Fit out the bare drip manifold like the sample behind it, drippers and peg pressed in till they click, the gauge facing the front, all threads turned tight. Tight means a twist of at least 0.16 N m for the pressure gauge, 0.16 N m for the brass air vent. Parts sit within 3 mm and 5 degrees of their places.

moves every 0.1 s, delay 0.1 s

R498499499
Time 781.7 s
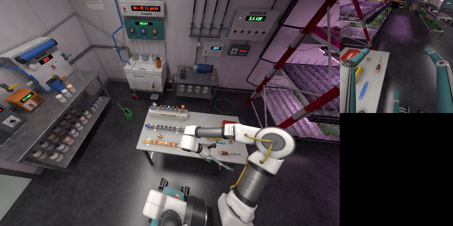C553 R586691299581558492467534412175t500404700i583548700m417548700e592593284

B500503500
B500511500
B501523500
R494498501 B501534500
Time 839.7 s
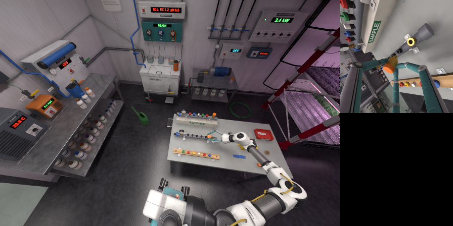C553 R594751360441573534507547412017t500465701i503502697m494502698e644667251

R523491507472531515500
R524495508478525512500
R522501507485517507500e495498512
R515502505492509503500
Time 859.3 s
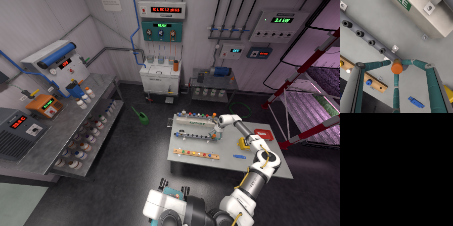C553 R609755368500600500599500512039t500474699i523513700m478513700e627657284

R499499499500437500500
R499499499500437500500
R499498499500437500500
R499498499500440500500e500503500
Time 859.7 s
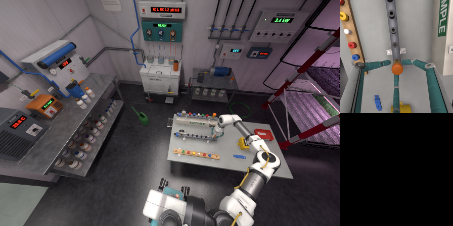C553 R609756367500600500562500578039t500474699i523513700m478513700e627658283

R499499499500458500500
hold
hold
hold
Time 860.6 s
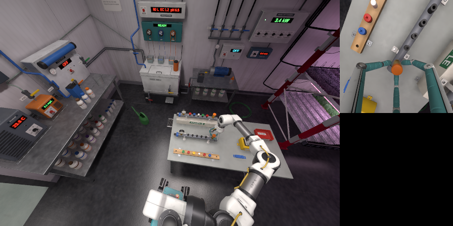C553 R609756367500600500511500599034t500476700i520512700m480512700e627659283

R498498499500505500500t500506500i499499500
R498498499500510500500t500505500
R499499499500520500500t500502499i498499499m503498499
R499499499500531500500t500506498i490495497m509494497
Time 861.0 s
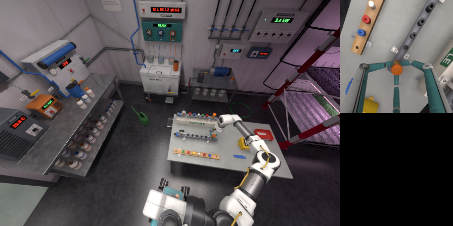C553 R609756367500600500515500599028t500482700i518510700m481512700e627659283

R499499500500544499500t500511496i483491494m515490494
R499498499500555499500t500514495i479490493m518488493e499497501
R499498499500561499500i480491493
R499498499500563500500i479492493
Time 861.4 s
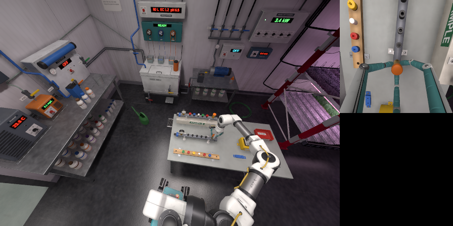C553 R609756368500600500553500585025t500484699i518508699m483511699e627658283

R499498499500563500500i479493493m516487494
R500498498500564500500
R500498498500564499500e499497501
R500498498500564499500
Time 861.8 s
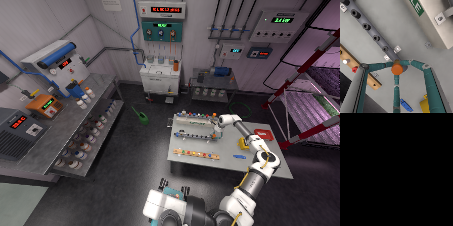C553 R609756368499600500599501513024t500484699i518508699m483511699e627658283

R499498497500564499500
R499498497500564500500i478494493m515488494
R499498497500563500500
R499498496500563500500e499497502
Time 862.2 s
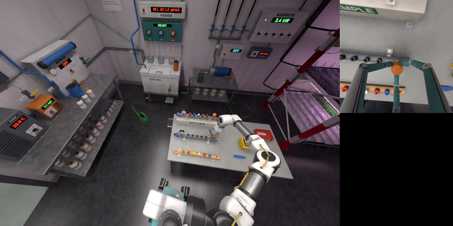C553 R609756368500600500579500439024t500483699i518508699m484510699e627656283

R498498496500563500500e499496502
R498498496499564500500e498498502
R497498496499564500500i479496493m516490494e498500503
R497498497499564500500e497498502
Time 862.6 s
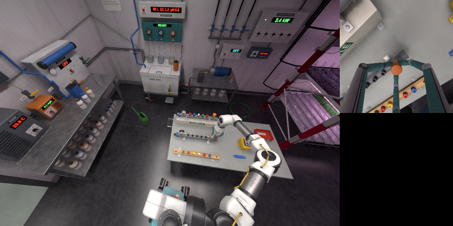C553 R609756368500600501513501401024t500482699i517507699m483509699e627655283

R497498497500563500500
R497498497500563500500
R496498497500563500500
R496498498500564500500i482495494m518492494
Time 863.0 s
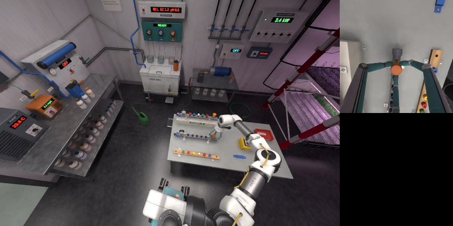C553 R609756368500600500439500421024t500482699i515508699m482508699e626653284

R496498498500564500500
R496498498500564500500e497497503
R496498498500563501500e498496502
R496498499500563501500
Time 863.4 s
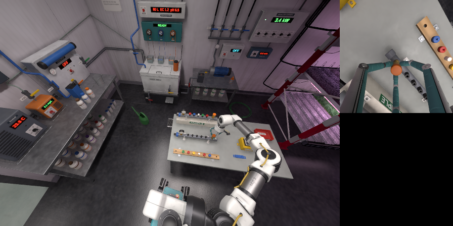C553 R609756368500600500401500488024t500483699i515509699m481509699e625652285

R497498499500563500500i483493494m519492494
R497498499500564500500
R497498500500564500500
R497498500500560500500
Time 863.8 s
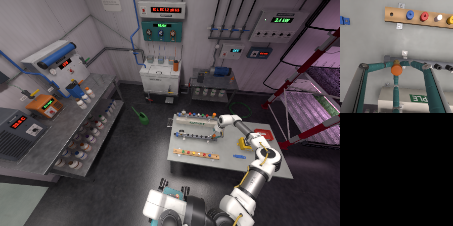C553 R609756367500600500415500553024t500483699i515509699m481510700e625650285

R498498500500541500500
R498498500500521500500
hold
hold
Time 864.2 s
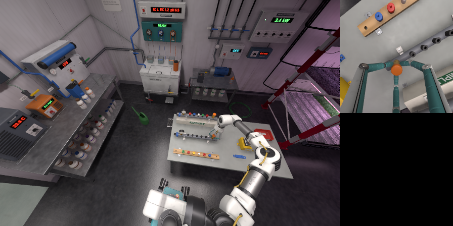C553 R609756368500600500466500594024t500483699i516509699m482510700e624649286

Ri482492493m520491493
Rt500510497i486494495m515493495
R498498499500499500500t500503499i495498499m505498499
R498498499500498500500t500499500i500501500m499500500
R498498499500493500500t500499500i501501500m499501500
R499498499500487500500t500499500i502501500m499501500
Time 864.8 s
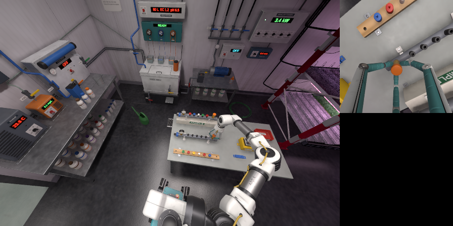C553 R609756368500600500466500594025t500483699i516509700m481510700e624649286

R499498499500477500500t500498500i502501500m499502500
R499499499500467500500t500494500i505503500m496503500e500502500
R499499499500455500500t500493500m497503500
R499499499500445500500t500496500m499501500
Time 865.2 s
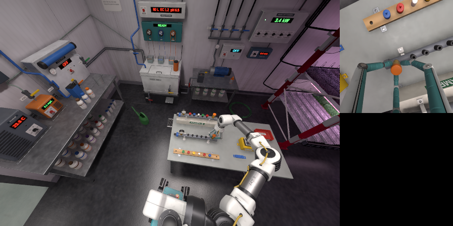C553 R609756368500600500444500583033t500479699i519511700m478512700e625650286

R499499499500439500500
R499499499500437500500
R499499499500437500500
R498498499500437500500
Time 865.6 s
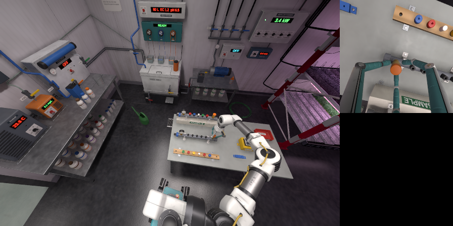C553 R609756368500600500403500525039t500474699i522513700m477513700e625651285

R499498499500437500500
R498498499501437500500
R499499499500437500500e501504500
R499499499500437500500
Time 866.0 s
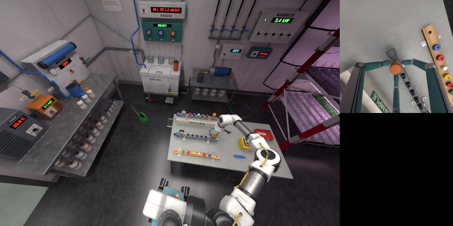C553 R609756368500600500413499450039t500474699i522513700m477513700e626654285

R499499499500437500500
R498499499501437500500
R499498499501437500500
R498498499501437500500
